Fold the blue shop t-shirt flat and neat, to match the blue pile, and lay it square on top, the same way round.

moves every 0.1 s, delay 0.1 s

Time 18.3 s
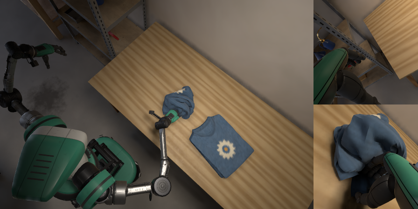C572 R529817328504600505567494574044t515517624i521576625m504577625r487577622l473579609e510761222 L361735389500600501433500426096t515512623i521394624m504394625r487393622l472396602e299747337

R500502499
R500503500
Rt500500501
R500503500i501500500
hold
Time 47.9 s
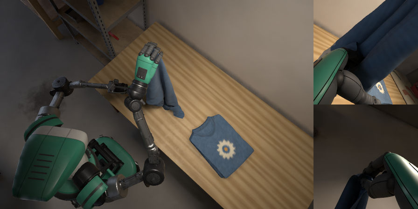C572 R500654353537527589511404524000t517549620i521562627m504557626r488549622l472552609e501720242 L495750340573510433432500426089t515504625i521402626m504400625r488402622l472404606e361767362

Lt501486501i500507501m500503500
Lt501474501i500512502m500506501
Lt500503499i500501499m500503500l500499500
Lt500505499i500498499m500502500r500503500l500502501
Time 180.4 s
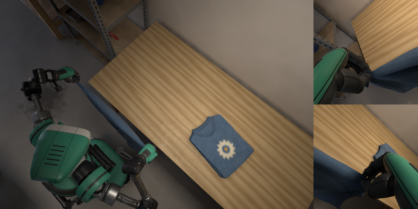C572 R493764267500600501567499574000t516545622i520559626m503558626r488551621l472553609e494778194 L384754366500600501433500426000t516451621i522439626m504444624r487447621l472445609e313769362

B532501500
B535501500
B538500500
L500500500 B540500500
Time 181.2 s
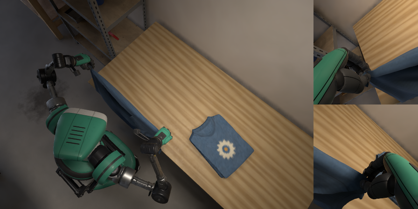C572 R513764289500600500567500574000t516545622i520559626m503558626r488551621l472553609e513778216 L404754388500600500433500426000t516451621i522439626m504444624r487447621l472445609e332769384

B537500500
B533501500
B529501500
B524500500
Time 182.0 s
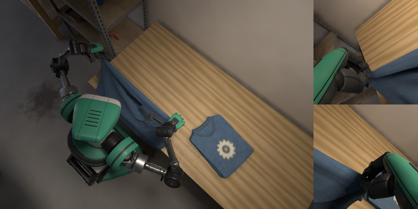C572 R529764307500600500567500574000t516545622i520559626m503558626r488551621l472553609e528778234 L420754406500600500433500426000t516451621i522440626m504444624r487447621l472445609e348769401

hold
hold
hold
R502501502 L502502502
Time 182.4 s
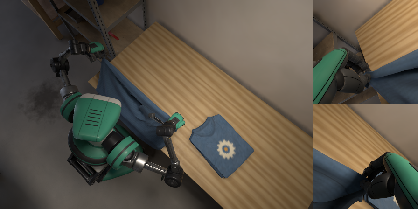C572 R529764307500600501567499574000t516545622i520559626m503558626r488551621l472553609e529778234 L420754406500600500433500426000t516451621i522440626m504444624r487447621l472445609e348769402

R504503504501500499500e497498493 L504505505501500499500e495500498
R506506506e494494486 L507508508e491499497
R508507507502500498500e493494484 L509511511502500498500
R511508509503500498500e493495486 L512513513503500497500
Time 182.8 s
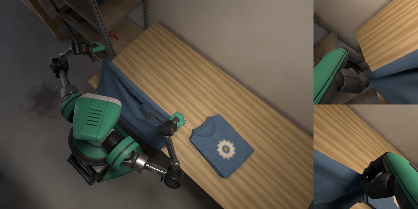C572 R530765309501600501567498574000t516545622i520559626m503558626r488551621l472553609e528777232 L422756408500600501433501426000t516451621i522440626m504444624r487447621l472445609e346769401

R513510512503500497500 L514516515503500497500
R514511512503500497500 L514515516503500497500
R513512512503500497500 L514516517503500497500
R513511512503500498500 L515515516503500497500
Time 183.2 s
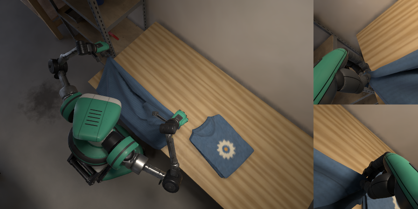C572 R535770313505600505567494574000t516545622i520559626m503558626r488551621l472553609e526777228 L427762414504600505433506426000t516451621i522440626m504444624r487447621l472445609e344771400

R513511513503500498500 L515515516503500497500
R514511514504500497500 L515515517503500497500
R514511514504500497500 L515515517503500497500
R513511513503500497500 L515514517503500497500
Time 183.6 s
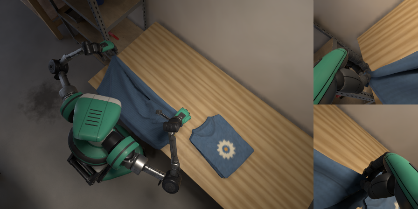C572 R541774319508599509567488574000t516545622i520559626m503558626r488551621l472553609e525778227 L434768422508599509433512427000t516451621i522440626m504444624r487447621l472445609e344773400

R513511513503500497500 L515514516503500497500
R513511514503500497500 L515514517504500497500
R513512514503500498500 L515514517504500497500
R513512515502500498500 L515513517504500497500
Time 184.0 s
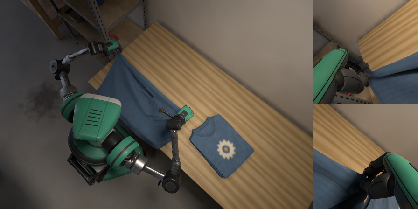C572 R547779325512599513566483573000t516545622i520559626m503558626r488551621l472553609e526780227 L440774429512599513434517427000t516451621i522440626m504444624r487447621l472445609e345776401

R513512515502501498500 L515513516504500496500
R514511515502501498500 L515513517504500496500
R514512514502500498500 L515513517504500496500
R514512514502500498500 L516513517504500496500
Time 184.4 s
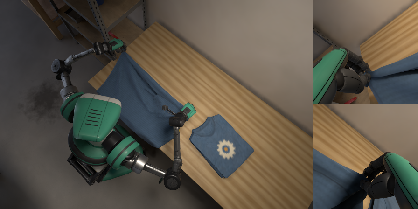C572 R552784331514598515566479572000t516545622i520559626m503558626r488551621l472553609e527783231 L447780436516597518434524428000t516451621i522439626m504444624r487447621l472445609e347778402

R513512515503500498500 L516512517504500496500
R513512515503500498500 L515512518504500496500
R514512515502500498500 L515512518504500496500
R515511515502500498500 L516513517504500497500
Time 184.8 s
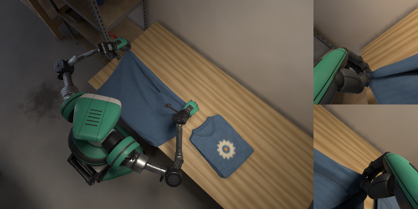C572 R558789337516597518565476572000t516545622i520559626m503558626r488551621l472553609e528786234 L454785444521595523436531430000t516451621i522439626m504444624r487447621l472445609e350781403

R514512516502500498500 L516512517504500497500
R513512514502500498500 L515510516504500497500
R511510512 L512508514503499497500
R508507509501500499500 L509506510503500497500
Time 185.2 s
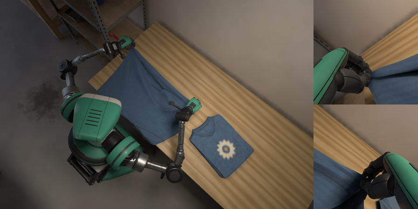C572 R564794344518596520565473571000t516545622i520559626m503558626r488551621l472553609e530790239 L460790451525593527437537432000t516451621i522439626m504444624r487447621l472445609e354784404

R506504506501500499500 L506505507502500498500
R503502503501500499500 L503502504r500501500
hold
L500499500
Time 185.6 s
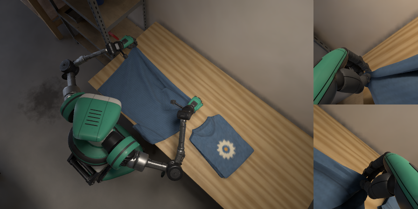C572 R567797347519596521564471571000t516545622i520559626m503558626r488551621l472553609e530792241 L464792454527592530438540432000t516451620i522439626m504444624r487447621l472445609e356786405

hold
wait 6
R500499500
hold
Re501490497
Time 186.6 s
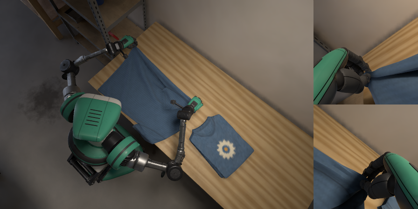C572 R567797347520596522564471571000t516545622i520559626m503558626r488551621l472553609e530792241 L464792454527591530438540433000t516451620i522439626m504444624r487448621l472445609e356786405

Re501483493
Re500480491
Re500482493
Re500483495
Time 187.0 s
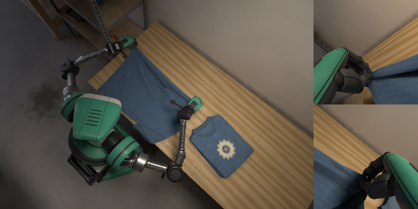C572 R567797347520596522564471571000t516545622i520559626m503558626r488551621l472553609e530786239 L464792454527591530438540433000t516451620i522439626m504444624r487448621l472445609e356786405

Re499484494
Re499484495
Re499485496
Re499488496
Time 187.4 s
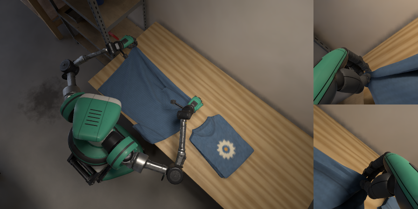C572 R567796347520596522564471571000t516545622i520559626m503558626r488551621l472553609e530779237 L464792454527591530438540433000t516451620i522439626m504444624r487448621l472445609e356785405

Re499488498
hold
hold
hold
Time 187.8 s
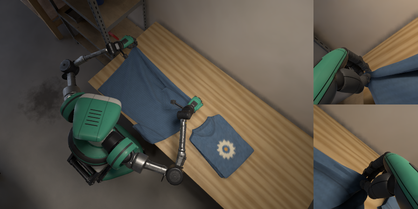C572 R567796347520596522564471571000t516545622i520559626m503558626r488551621l472553609e530775236 L464792454527591530438540433000t516451620i522439626m504444624r487448621l472445609e356786405

hold
R501501501 L501501502501500499500
R502503503 L503503504
R504507506 L505506507501500499500
R506509509e503499509 L507508510502500499500
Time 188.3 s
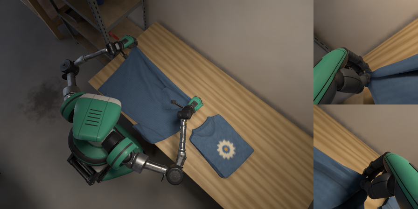C572 R567797348520596522564471571000t516545622i520559626m503558626r488551621l472553609e530775237 L464792455528591531439541433000t516451620i522439626m504444624r487448621l472445609e356786405

R507510511e503498509 L508509513502500498500
R507509512 L509510514502500497500
R508510512 L509509514503500497500
R508511513 L510510514503500498500
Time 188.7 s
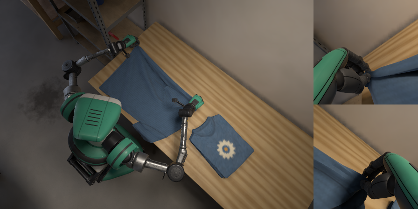C572 R570801352520596522564471571000t516545622i520559626m503558626r488551621l472553609e531775240 L468796460530590532440544434000t516451620i522439626m504444624r487448621l472445609e359788405

R509510513 L510509515503500498500
R508510514 L510509516503499497500e509503502
R508509513500501500500 L510508515503499497500
R509509513 L510507515503500498500
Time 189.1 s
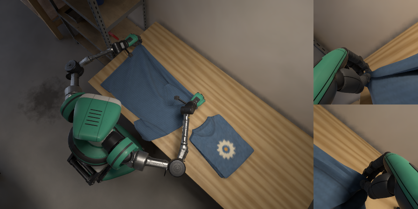C572 R574806357520596521564471571000t516545622i520559626m503558626r488551621l472553609e532776246 L472800467533587536441549435000t516451620i522439626m504444624r487448621l472445609e363790406

R509508513 L511508515503500498500
R509508514 L511507516503500497500
R509507514500500500500 L511507516503500497500
R509507514500500501500 L510506516503500498500
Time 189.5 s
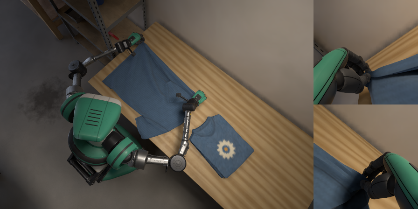C572 R577809363520596521565471571000t516545622i520559626m503558626r488551621l472553609e534778252 L477803473536585539443553437000t516451620i522439626m504444624r487448621l472445609e368792407

R510506514499500501500 L511506515502500498500
R510506514 L511504516502500498500
R509505513e500498516 L510504515502500498500
R507504511500500501500 L508503513503500498500
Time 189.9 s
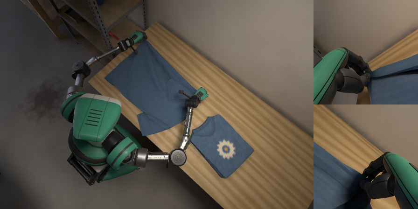C572 R581812369518596520565473571000t516544622i520559626m503558626r488551621l472553609e534779260 L481806480538583541444556439000t516451620i522439626m504444624r487448621l472445609e374794407

R506501508 L506502509
R504502506 L504502507501499499500
hold
R501500501
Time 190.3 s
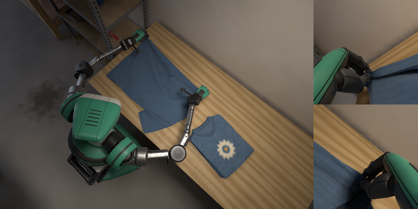C572 R584814373517597520565474571000t516544622i520559626m503558626r488551621l472553609e534778264 L484807484539581543445558440000t516451620i522439626m504444624r487448621l472445609e379794407

hold
hold
R500500499499500500500
hold
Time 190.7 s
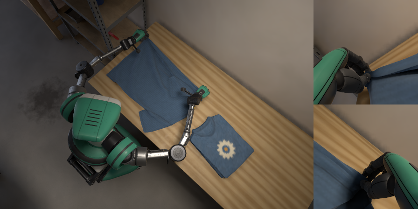C572 R584814373517596520565474571000t516544622i520559626m503558626r488551621l472553609e534778265 L485807485539581544446559440000t516451620i522439626m504444624r487448621l472445609e379794407

R500499500 L500500500
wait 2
L498498498499500500500
L496497496498500501500
R500500500 L493495494497500503500
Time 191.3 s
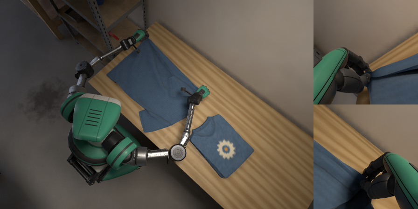C572 R584814373517597519565474571000t516544622i520559626m503558626r488551621l472553609e534778265 L485807484539581543446558440000t516451620i522439626m504444624r487448621l472445609e379794407

L491494491496500504500
R500501500 L490495489494500505500
L489496487493501506500
R500501500 L488497487493501507500
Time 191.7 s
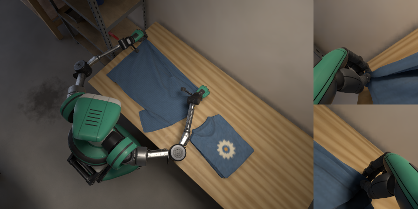C572 R584814373517597519565474571000t516544622i520559626m503558626r488551621l472553609e534778265 L481805481535585538443552436000t516451620i522439626m504444624r487448621l472445609e376792407

R500501500 L488499487493500507500
R500501500 L489502488492500507500
R500501500 L489505488492500507500
R500501500 L489507488492500507500
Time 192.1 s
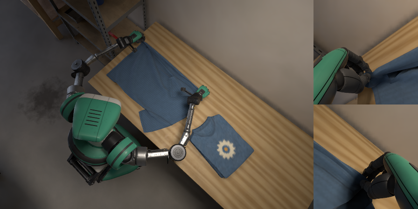C572 R584815373517597519565474571000t516544622i520559626m503558626r488551621l472553609e534778265 L476806475527592529438540432000t516451620i522439626m504444624r487448621l472445609e373790407

R500501500 L489509488492500507500
R500501501499500501500 L490509489492500508500e499494501
R500501501497500502500 L491509490492500508500
R500500501496500503500 L493509492492500507500
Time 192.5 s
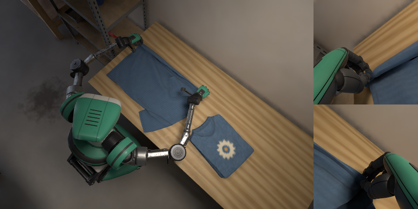C572 R584815374517597519565475571000t516544622i520559626m503558626r488551621l472553609e534779266 L471809470517597519435525428000t516451620i522439626m504444624r487448621l472445609e372788408

R501500500496500503500 L494509493493500506500
R500500500497500503500 L495507495495500504500
R500500500498500502500 L496505497497500503500
hold
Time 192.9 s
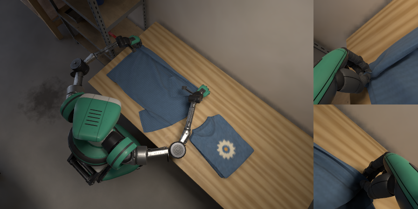C572 R584816374513598514566482573000t516544622i520559626m503558626r488551621l472553609e534778269 L468813467509599510433513427000t516451620i522439626m504444624r487448621l472445609e373788408

R500499500499500500500 L500500499499500501500
hold
L500499500
hold
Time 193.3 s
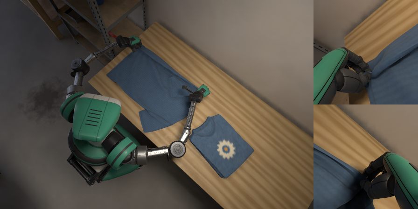C572 R584816374512599512566483573000t516544622i520559626m503558626r488551621l472553609e534778270 L468814466507599508433511426000t516451620i522439626m504444624r487448621l472445609e373788408

hold
R500500499
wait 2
R500500500
L500500500
hold
Lt504472482i498525489m501510495r500499500
Lt501486493i498517494m500506497r500497500l500498500
L499500499t500507502i500506499m500499500r500493500l500494500
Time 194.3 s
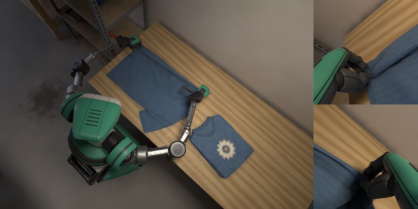C572 R584816374512599512566483573000t516544622i520559626m503558626r488551621l472553609e534778270 L468814466507599508433511426000t516451620i520439626m504444624r487448621l472445609e373788408

L499500498499500501500t499515504i501502500m500496501r500493500l500493500
Lt499519504i500499499m501494501r500493500l500493500
L499499499t499516503m500494501
L499500499t500507501i500496500r500497500l500496500
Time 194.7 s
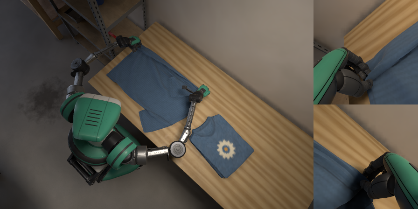C572 R584816374512599512566483573000t516544622i520559626m503558626r488551621l472553609e534778270 L468814466507600507433509426012t515467624i521440625m504439625r487439621l472437609e373787408

L498500498499500501500t500502500i500497500m500497500r500497500l500496500
Lt500501499i500496500m500496499r500495500l500495500
L499500499t500502499i500496500
L499500499t500503500i500496500m500497500r500496500l500497500
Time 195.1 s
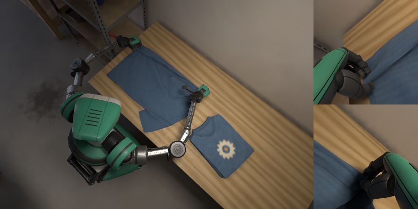C572 R584816374512599512566483573000t516544622i520559626m503558626r488551621l472553609e534778270 L467814465506600506433508426021t515471624i521435625m504435625r487435621l472432609e373787408

L499500498500500501500t500504500i500496500m500496500r500496500l500497500
Ll500497500
Lm500498500
hold
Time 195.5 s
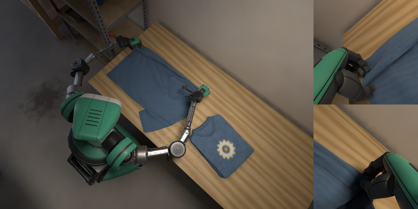C572 R584816374512599512566483573000t516544622i520559626m503558626r488551621l472553609e534778270 L467814465505600506433508426030t515475624i521431625m504430625r487430621l472428609e373787408

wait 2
L499496500499500500500t500501500
L499493500t500502500i500499500m500499500r500499500l500498500
L498488500
L498486500t500502500i500497500m500498500r500498500l500498500
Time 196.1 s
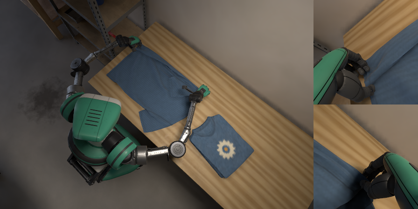C572 R584816374512599512566483573000t516544622i520559626m503558626r488551621l472553609e534778270 L467813465505600505433507426032t515477624i521430625m504430625r487429621l472427609e373787408

L498483501t500502500i500498500m500498500r500498500
L499482502l500499500
L501482503
L503484504500500499500
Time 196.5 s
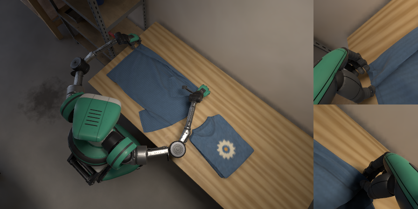C572 R584816374512599512566483573000t516544622i520559626m503558626r488551621l472553609e534778270 L466806466505600505433507426036t515478624i521428625m504428625r487427621l472426609e374785408

L505485507501500499500
L507487510501500499500
L510489511501500499500
L510491512501500499500
